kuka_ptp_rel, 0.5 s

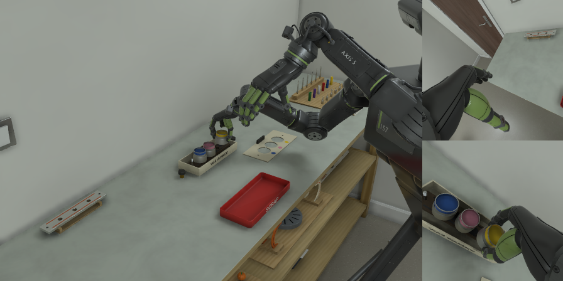R joints 9 37 22 100 11 -90 34, 425 -565 81, 0 -1 -100, 60 -80 1, 45, tips 15 16 124, 23 76 126, 7 77 126, -10 41 57, -22 41 52. L joints 114 18 -75 81 76 -99 59, 534 44 450, 0 0 -100, -100 0 0, 96, tips 15 12 123, 21 -106 124, 4 -106 125, -13 -107 122, -28 -104 102. Torso joints 449. Base. Camera 964 929 885, -28 -84 -46, -95 31 0

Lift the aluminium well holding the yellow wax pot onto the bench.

R: PTP_REL {A1 -11.13, A2 -5.32, A3 1.79, A4 18.23, A5 -2.36, A6 -6.95, A7 5.12}
R: GRIP(30.2)
R: SET_ring({ring_x 0.4, ring_y 1.7, ring_z -0.3})
R: SET_little({little_x -0.6, little_y 1.7, little_z -1.5})
L: PTP_REL {A1 -0.07, A2 -0.12, A3 -0.07, A4 -0.16, A5 -0.07, A6 0.08, A7 -0.04}
